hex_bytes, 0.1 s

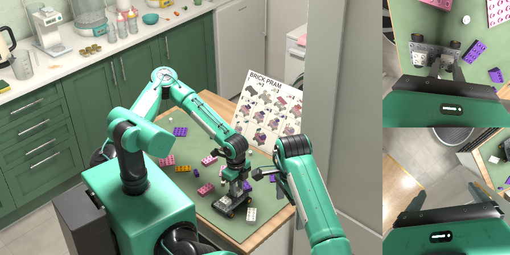R 190 962 932, 0 100 0, -28 0 96, 110. L 71 1252 1328, 0 100 -1, 71 0 70, 30. Base. Camera 1314, -5 58 81, 100 8 0

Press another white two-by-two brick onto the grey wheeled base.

8047FF7FF8008008000008007FF817800800800D00800800800
